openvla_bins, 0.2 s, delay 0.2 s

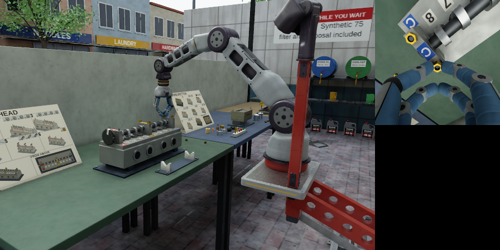R -133 -65 1512, -4 96 27, -94 6 -33, 9, tips 19 -12 147, 18 12 146, -18 7 144, -18 -6 144. Base. Camera 441, 2 -98 -20

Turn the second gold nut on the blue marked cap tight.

133 129 126 127 212 145 0 128 128 128 128 128 128 128 128 128 128 128 128 128 128 128
